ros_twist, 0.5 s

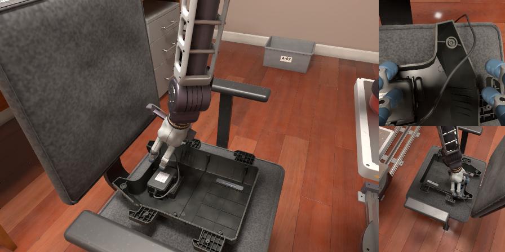R 851 123 549, 36 -21 -91, -8 -98 19, 98, tips 18 -57 146, 18 57 146, -18 57 147, -18 -57 147. Base. Camera 552 634 1085, 33 -72 -61, -91 -41 -1

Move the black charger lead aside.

twist: {linear: {x: -0.044, y: -0.032, z: -0.002}, angular: {x: 0.00, y: 0.00, z: 0.00}}
gripper: {position: 0.098}
thumb: {thumb_x: 0.000, thumb_y: 0.000, thumb_z: 0.000}
index: {index_x: 0.000, index_y: 0.000, index_z: 0.000}
middle: {middle_x: 0.000, middle_y: 0.000, middle_z: 0.000}
ring: {ring_x: 0.000, ring_y: 0.000, ring_z: 0.000}
cmd_vel: {linear: {x: 0.000, y: 0.000}, angular: {z: 0.000}}
